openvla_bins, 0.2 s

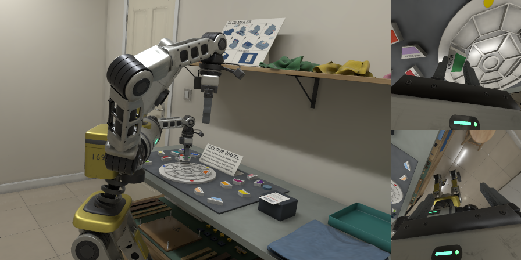R 32 -42 941, -9 97 21, -3 20 -98, 110. L -55 154 1819, -9 98 20, 16 21 -96, 37. Base. Camera 598, 9 -97 -20

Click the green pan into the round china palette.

128 128 128 128 128 128 255 128 132 129 128 128 128 62 128 128 128
